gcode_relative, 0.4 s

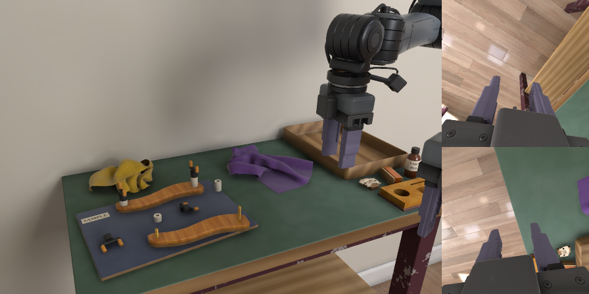R 289 -126 176, 0 0 -100, 0 -100 0, 45. L 290 125 176, 0 0 -100, 42 -91 0, 45. Base. Camera 692 424 480, -28 -87 -41, -95 31 0

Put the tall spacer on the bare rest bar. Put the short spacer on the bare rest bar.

M100 (base) 43.1 47.1 -9.1
